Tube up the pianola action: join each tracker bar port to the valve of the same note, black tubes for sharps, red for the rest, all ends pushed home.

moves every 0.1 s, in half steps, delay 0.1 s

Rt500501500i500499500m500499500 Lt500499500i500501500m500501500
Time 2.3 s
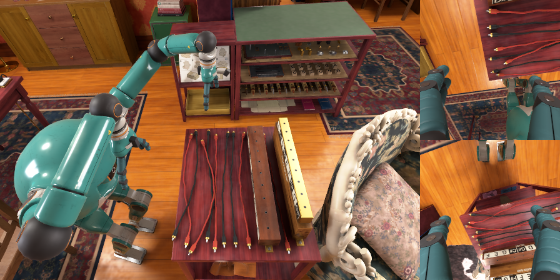C549 R430652361500600499523501597126t500425646i512574647m488574647e405621297 L488663456500600500477500403126t500575645i512426647m488426647e434634498

R500498500t500509500i500491500m500491500 Lt500491500i500509500m500509500
Rt500512500i500488500m500488500 L500498500t500488500i500512500m500512500
R500496500t500511500i500489500m500489500 L500496500t500489500i500511500m500511500
R500498500t500508499i500490499m500490499 Lt500492500i500511500m500511500
Rt500506500i500489500m500489500 Lt500493500i500511500m500511500
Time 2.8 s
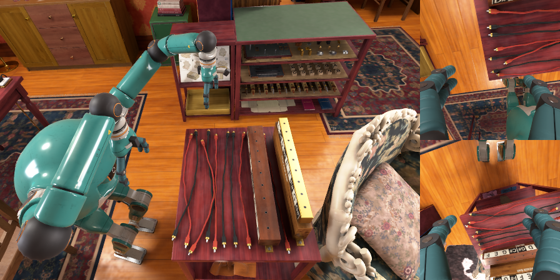C549 R430651361500600499523501597108t500437646i512562647m488562647e405621297 L488663456500600500477500403109t500564646i512438647m488438647e434633498

Rt500506500i500489500m500489500 Lt500494500i500511500m500511500
Rt500506500i500488500m500488500 Lt500494500i500511500m500511500
Rt500507500i500489500m500489500 Lt500494500i500511500m500511500
R498492501t500508500i500489500m500489500e511504501 L500494500t500493500i500511500m500511500e509508502
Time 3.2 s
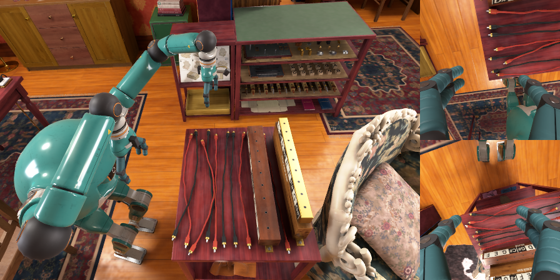C549 R430651361500600499523501597088t500444646i512549647m488549647e405621297 L488663456500600500477500403088t500556646i512451647m488451647e434633498

R498482501t500509500i500488500m500488500e522506504 L498482501t500492500i500511500m500511500e513506500
R500470500t500509500i500488500m500488500e523498506 L498470501t500491500i500512500m500512500e510492499
R500460500t500509500i500488500m500488500e519488507 L498458501t500491500i500512500m500512500e505474496
R498450501t500508500i500488500m500488500e515478510 L500448500499500498500t500491500i500512500m500512500e500460494
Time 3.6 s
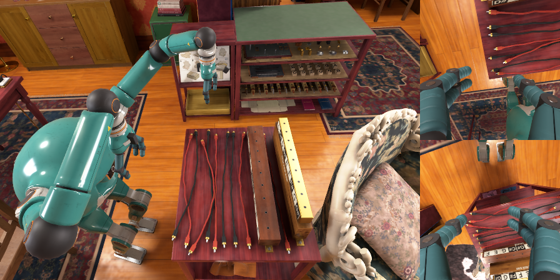C549 R430647361500600499523501597064t500454646i512535647m488535647e409621298 L488659456500600500477500403066t500547646i512464647m488464647e436633498

R498448501499500498500t500511500i500487500m500487500e507468508 L500448500t500490500i500513500m500513500e498456494
R500450500t500512500i500494500m500494500e497460505 L500450500t500489500i500511500m500511500e496454495
R500452500t500512500i500494500m500494500e493456504 L500452500t500488500i500506500m500506500e496454495
R498456501t500513500e490456503 L498454499t500487499i500504499m500504499e496456495
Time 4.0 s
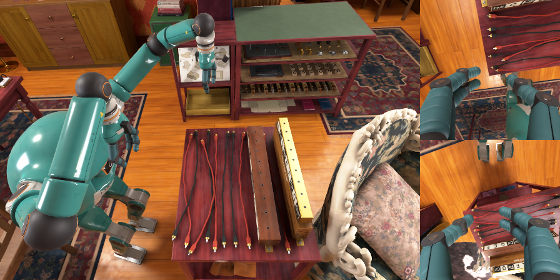C549 R429636361501600499523501597038t500466646i512522647m488522647e410614300 L487647456501600500477500403039t500535646i512478647m488478647e436624496

R498460501t500502499i500498499m500498499e490458501 L498460499t500493499e495460497
R500464500t500506498i500493498m500493498e492460500 L500462500t500495498i500506498m500506498e496462499
R500458500t500512496i500489497m500489497e492458502 L500456500t500490496i500510497m500510497e497458497
R500454500t500503500i500500501m500500501e490456503 L500454500499500498500t500498501i500499501m500499501e495456497
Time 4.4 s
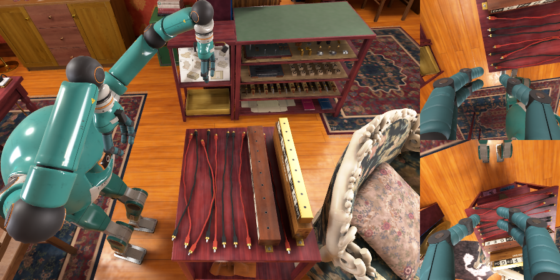C549 R429627361501600499523501597025t500475645i512518646m488518646e408605300 L487637456501600500477500403024t500524645i512483646m488483646e435615495

R498456501t500501501i500504501m500504501e490458503 L500458500t500499501e495458497
R498462501499500498500t500498502e490460503 L499462502t500500501i500498501m500498501e495460497
R500462500e490460503 L500460500t500499500i500498500m500498500e494460495
R500462500500500500500e490460503 L499460498t500499501e496460493
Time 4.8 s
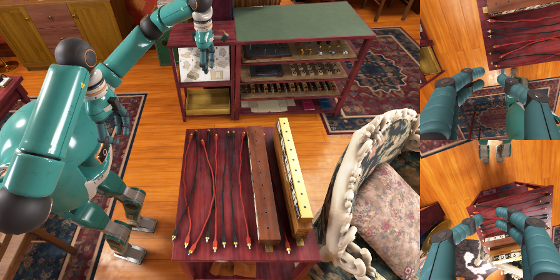C549 R429617361501600499523501597020t500480645i512517646m488517646e406595301 L487628456502600500477500403019t500520645i512483647m488483647e434605495

R500462500e488460503 L500462500e496460493
R502468499e486464502 L502472501501500502500e494462493
R506480498501500502500e485468500 L504484499e494464493
R508494498e492482500 L506496498501500502500e496480495
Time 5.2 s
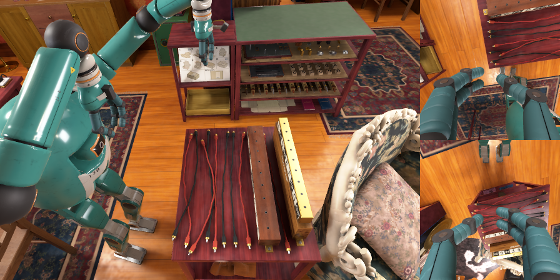C549 R429609361501600499523501597020t500481645i512518646m488518646e403587302 L487620456501600500477500403020t500519646i512482646m488482646e433597493

R506502500501500502500 L506504498501500502500
R504508499
L500494500
L496492501
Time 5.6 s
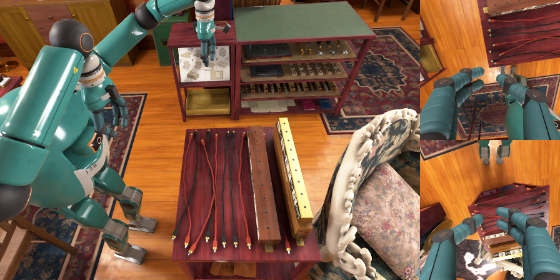C549 R430609361499600499523501597020t500481645i512518646m488518646e403585302 L488621456499600501477500403020t500519646i512482646m488482646e433595492

hold
B503500502
B515499510
B529497520
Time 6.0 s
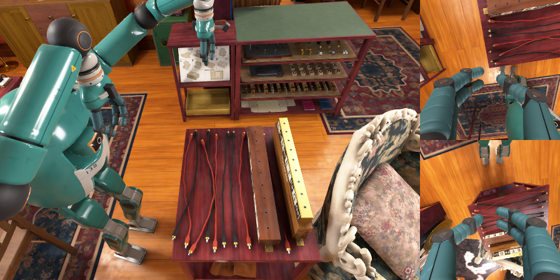C549 R430608361500600499523501597020t500481645i512518646m488518646e403585302 L488620456500600500477500403020t500519646i512482646m488482646e433594493

B537497524
B533497521
B519498512
hold
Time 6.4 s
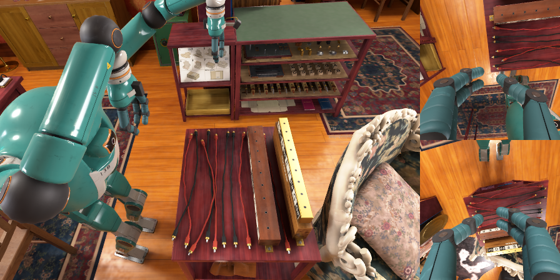C549 R447609362499600499517501599020t500481645i512518646m488518646e422585302 L499621461499600501483500401020t500519646i512482646m488482646e440595494

B498501500
B499501501
B502500502
B504499502
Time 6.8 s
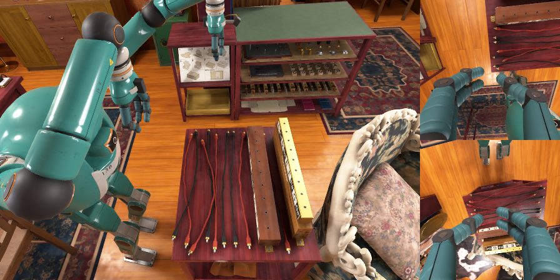C549 R446608363500600499516501599020t500481645i512518646m488518646e424585302 L497619462500600500484500401020t500519646i512482646m488482646e440594494

B506499503
B506499504
B506500505
B507500505
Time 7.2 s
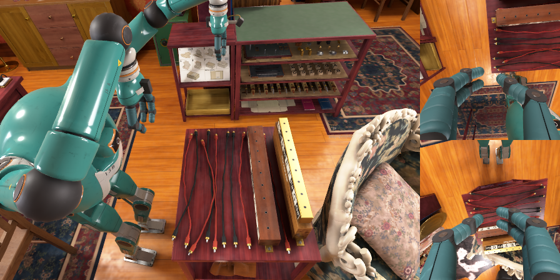C549 R449608363500600499515501599020t500481645i512518646m488518646e427585302 L499620462500600500485500401020t500519646i512482646m488482646e441594494

B508499505
B509499505
B509499506
B509499506
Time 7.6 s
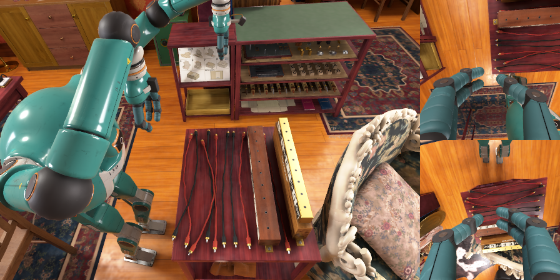C549 R453608364500600499513501599020t500481645i512518646m488518646e432585302 L502620464500600500487500401020t500519646i512482646m488482646e443594495

B510499507
B510499507
B510499507
B510499507
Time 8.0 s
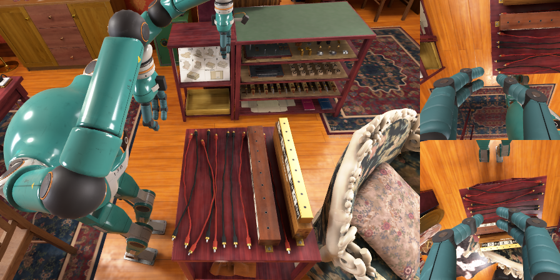C549 R458608365500600499511501599020t500481645i512518646m488518646e438585303 L504620466500600500489500401020t500519646i512482646m488482646e445594495

B511499507
B511499507
B511499507
B510499507
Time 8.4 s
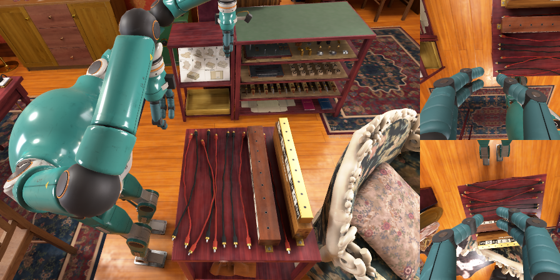C549 R463608366500600499509501600020t500481645i512518646m488518646e444585303 L507620468500600500491500400020t500519646i512482646m488482646e447594496

B510499507
B510499507
B510499507
B509499506
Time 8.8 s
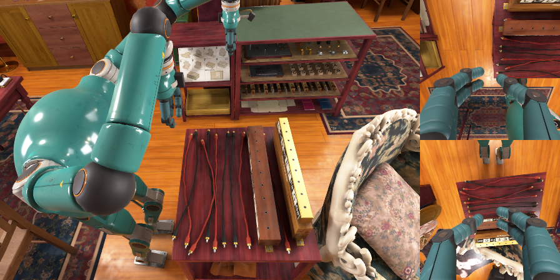C549 R467608366500600499507501600020t500481645i512518646m488518646e450585304 L509620470500600500493500400020t500519646i512482646m488482646e449594497

B508500505
B508500505
B507499505
B507499505
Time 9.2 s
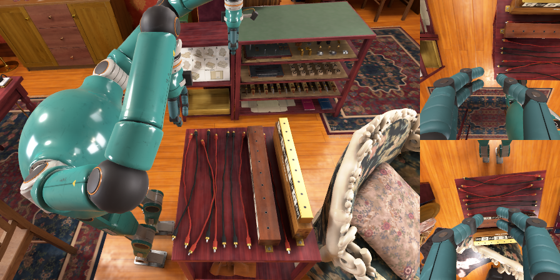C549 R472608368500600499505501600020t500481645i512518646m488518646e456585305 L512620472500600500495500400020t500519646i512482646m488482646e451594498

B506499504
B505500503
B504500503
B503500502
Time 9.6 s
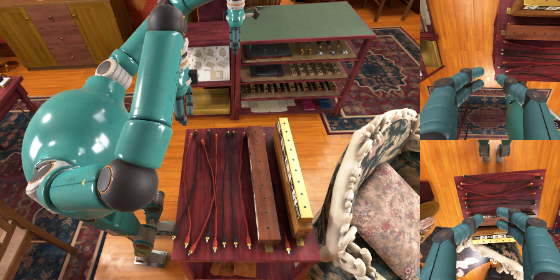C549 R475608368500600499504501600020t500481645i512518646m488518646e459585305 L514620473500600500496500400020t500519646i512482646m488482646e453594498

B502500502
hold
hold
hold
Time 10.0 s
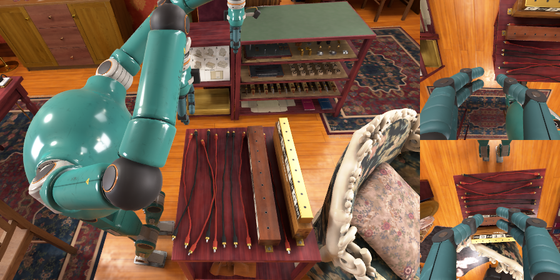C549 R476608369500600499504501600020t500481645i512518646m488518646e461585306 L514620473500600500496500400020t500519646i512482646m488482646e453594498

hold
hold
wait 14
L499500498
L501502496498498499500
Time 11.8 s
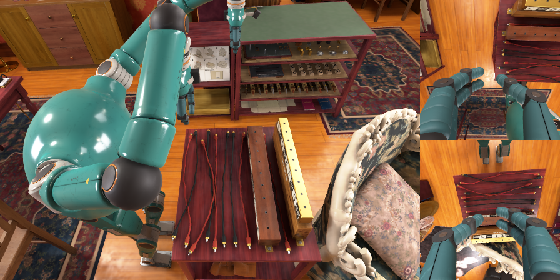C549 R476608369500600499504501600020t500481645i512518646m488518646e461585306 L514620473500600500496500400020t500519646i512482646m488482646e453594498

L504504491494494500500
L504508486492492500500
L506510479487490500500
L507510475485486500500
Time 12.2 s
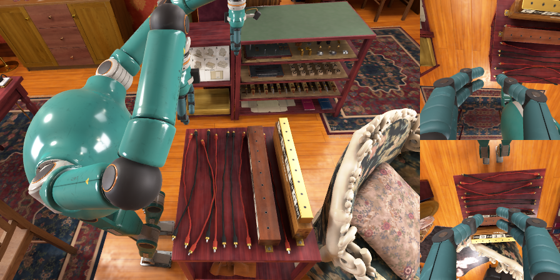C549 R476608369500600499504501600020t500481645i512518646m488518646e461585306 L515621471500600495501495400020t500519646i512482646m488482646e453595499

L506510471482484501500
L507512467480482502500
L510512462476478503500e497506503
L510510455473474506500e499506504
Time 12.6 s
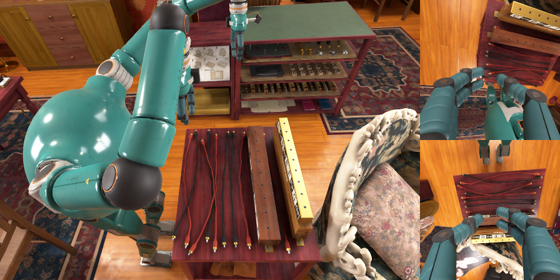C549 R476608369500600499504501600020t500481645i512518646m488518646e461585306 L517623464501598482514482403020t500519646i512482646m488482646e454597499

L509506452469470507500e498510509
L510506449465468510500e500514508
L511502445463464515500e500512508
L509498437458464519500e498516509
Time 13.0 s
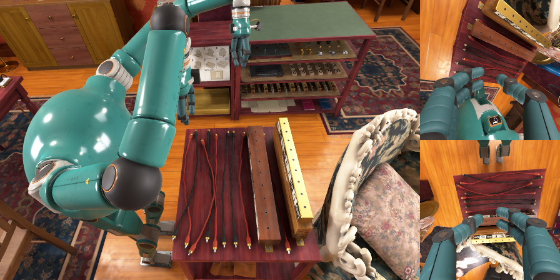C549 R476608369500600499504501600020t500481645i512518646m488518646e461585305 L519625452501591459537461416020t500519646i512482646m488482646e454599500

L507498429452468520500e498522513
L503496426449476517500e494522516
L502500427448484513500e493526519
L501496431445486512500e490530522
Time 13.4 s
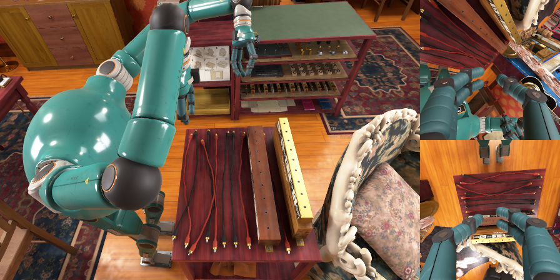C549 R476608369500600499504501600020t500481645i512518646m488518646e461585305 L520624436502571430559443444020t500519646i512482646m488482646e453603503

L502496441446484514500e490530522
L506490450445478518500e484528523
L513492459446472522500e485526521
L521496473448468528500e481526522
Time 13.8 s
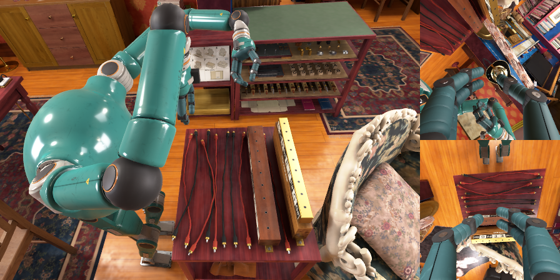C549 R476608369500600499504501600020t500481645i512518646m488518646e461585306 L521622422507538408573435479020t500519646i512482646m488482646e451609507

L530504487451462533500e480526523
L538522501455456540500e480528523
L540534515459452545500e474526524
L542558529465448552500e475524522
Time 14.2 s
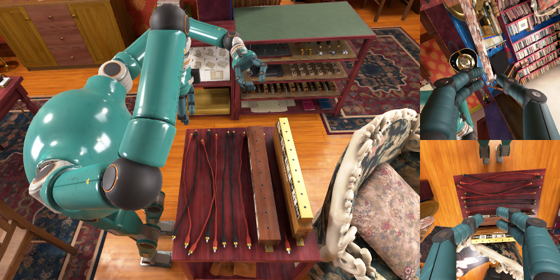C549 R476608369500600499504501600020t500481645i512518646m488518646e461585306 L529623420530509405587457524020t500519646i512482646m488482646e447614512

L539582541473446558500e476522519
L529606544481446562500e475520520
L518618532485450565500
L509612510487456564500
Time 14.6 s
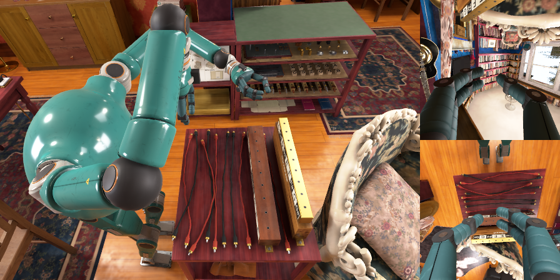C549 R476608369500600499504501600020t500481645i512518646m488518646e461585306 L536643429562513422578503562020t500519646i512482646m488482646e442620516

L505600488488460560500
L512582484487460554500
L527556494482452551500e536530479
L542532509474444547500e538524474
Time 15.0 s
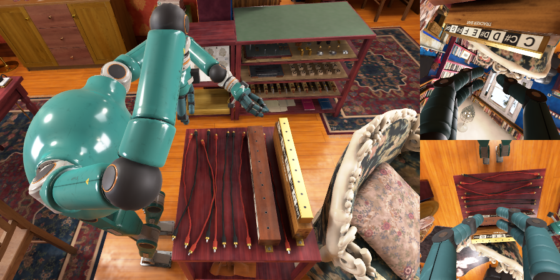C549 R476608369500600499504501600020t500481645i512518646m488518646e461585306 L539663428573535441546539580020t500519646i512482646m488482646e445627515

L547516518471438544500e539526470
L542516521469436542500
L532516524466434539500
L520520525467432537500
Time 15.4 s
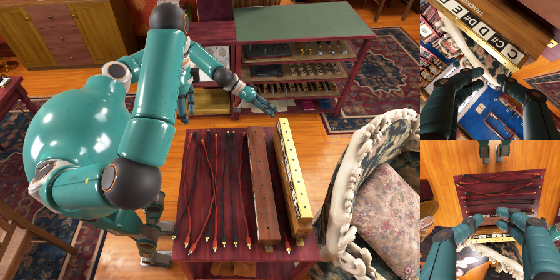C549 R476608369500600499504501600020t500481645i512518646m488518646e461585306 L549668432580551467491564576020t500519646i512482646m488482646e453633509

L510518526467432537500
L498520530467430537500e528524469
L489522532471430538500e527524469
L478524533473432537500e525520470
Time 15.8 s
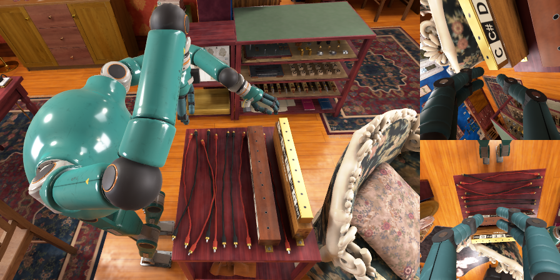C549 R476608369500600499504501600020t500481645i512518646m488518646e461585306 L550673439574567492440570539020t500519646i512482646m488482646e460638502

L470520527477434536500e521516471
L461520524481436535500e520516469
L456516519484438532500e519514472
L451512516488440531500e517514472
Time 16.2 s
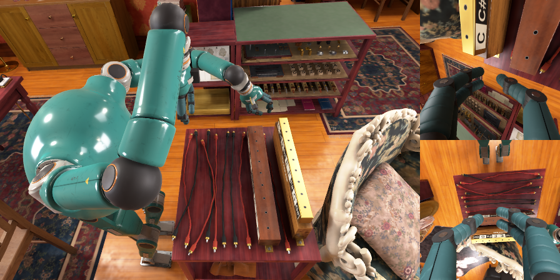C549 R476608369500600499504501600020t500481645i512518646m488518646e461585306 L543677445552585510416553492020t500519646i512482646m488482646e465642496

L448506513491446532500e517510472
L449500511496460537500e516496477
L464494511500492537500e514476485
L484486511501520531500e508460498
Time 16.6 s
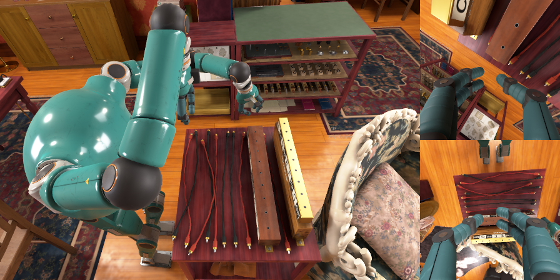C549 R476608369500600499504501600020t500481645i512518646m488518646e461585306 L531679448524595519413530460020t500519646i512482646m488482646e468644490

L496482509496530522500e502456506
L502484508494530516500e498462507
L503484510493528512500e498466507
L502484508493526510500e496468507
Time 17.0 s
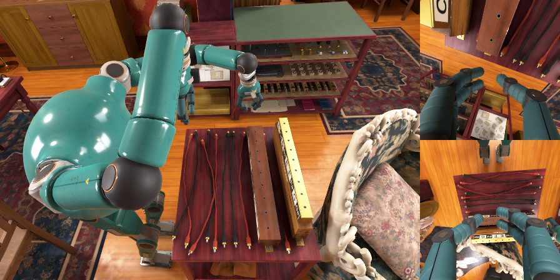C549 R476608369500600499504501600020t500481645i512518646m488518646e461585306 L530675450512598513403514479020t500519646i512482646m488482646e469635491

L502484508492522509500e496474507
L504484505493518506500e495476506
L502488506493514504500e497480505
L504486505495512504500e495482506
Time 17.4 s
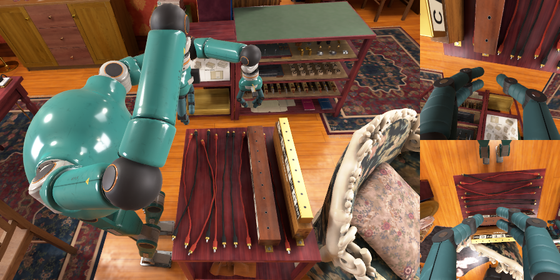C549 R476608369500600499504501600020t500481645i512518646m488518646e461585306 L530672451507600506400508494020t500519646i512482646m488482646e468629492

L502490506495510504500e497486503
L501492504496508501500e497490503
L502492501498506501500e497492503
L501498502498504501500
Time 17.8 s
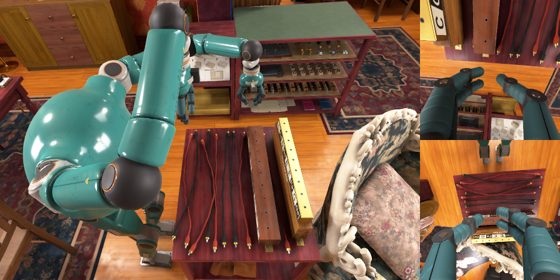C549 R476608369500600499504501600020t500481645i512518646m488518646e461585306 L531670452506600502400506501020t500519646i512482646m488482646e468626493

hold
L500498500
hold
hold
hold
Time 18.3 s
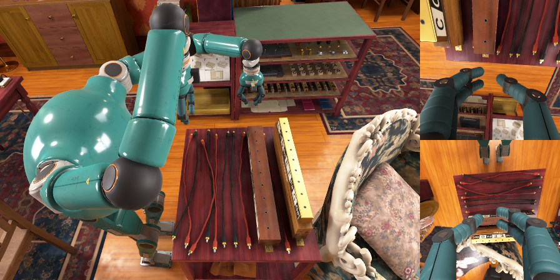C549 R476608369500600499504501600020t500481645i512518646m488518646e461585306 L531670452506600501400506502020t500519646i512482646m488482646e467625493

R506504498500504500500
R522512496504514501500
R546524487506528500500e512526484
R570540477508542500500e517544478 Le498500501
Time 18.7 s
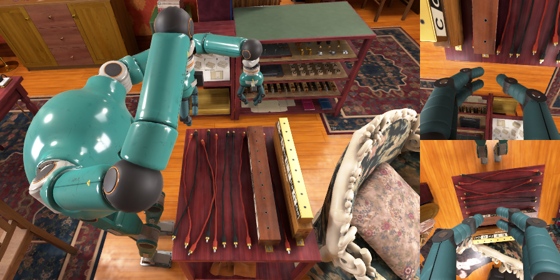C549 R479610368500600501511499599020t500481645i512518646m488518646e461586305 L530670452506600501400506502020t500519646i512482646m488482646e467625493

R590558466511556501500e518558468
R604576451511568501500e516566462
R612592434509576502500e515578460
R610602420507580502500e508582456
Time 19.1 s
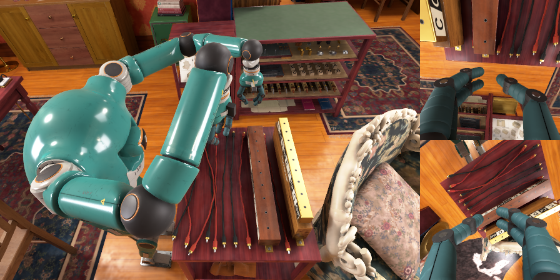C549 R496622361501600507547493588020t500481645i512518646m488518646e465598299 L531670452506600502400506502020t500519646i512482646m488482646e467626493

R604616405502584501500e501582454
R592622394498582501500e495580456
R574620389494576502500e490574459
R555610395492568500500e487564464
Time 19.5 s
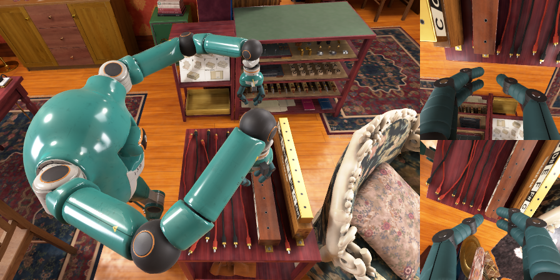C549 R521650338504600507592493538020t500481645i512518646m488518646e466616289 L531670452506600502400506502020t500519646i512482646m488482646e467625493

R537594406491556498500e485552469
R522574425491542498500e486540475
R513546450494526500500e489524484
R503526476496512501500e496514493
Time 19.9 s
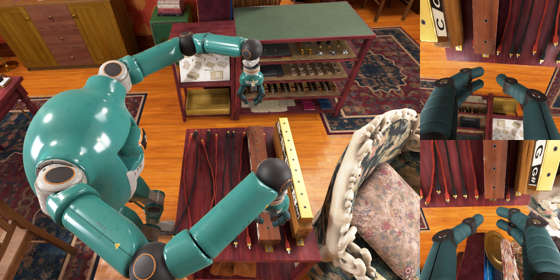C549 R528668319505600499600495501020t500481645i512518646m488518646e463627283 L531670452506600502400506502020t500519646i512482646m488482646e467625493

hold
hold
hold
hold
R508508498 L506510500
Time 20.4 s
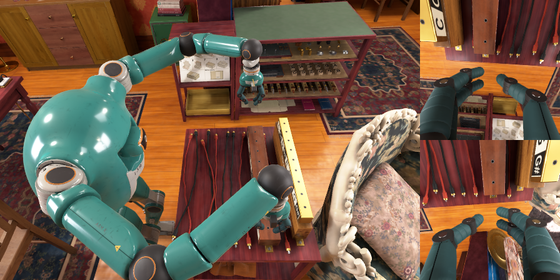C549 R528670317505600498600495498020t500481645i512518646m488518646e462629282 L531670452506600502400506502020t500519646i512482646m488482646e467625493

R518522497 L515522502
R532540495500498500500 L526538505
R545554491 L537550506
R555568490500496500500 L547564505
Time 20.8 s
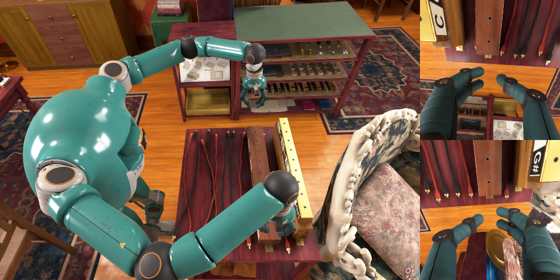C549 R533676316505600498600495499020t500481645i512518646m488518646e464631284 L535676453506600501400506502020t500519646i512482646m488482646e469628491

R559576489 L552572506
R554578491499498498500 L545574506
R542576494499498498500 L537572504
R528574496499498498500 L525570501
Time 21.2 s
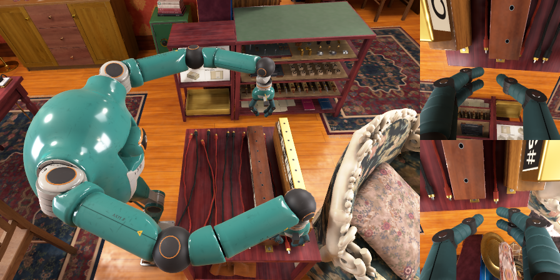C549 R545692314505600499600495501020t500481645i512518646m488518646e469637294 L545691454505600501400505502020t500519646i512482646m488482646e473635484

R518570499 L516566499
R513560500 L510558499
R507550502 L506550498
R502536501 L504536499
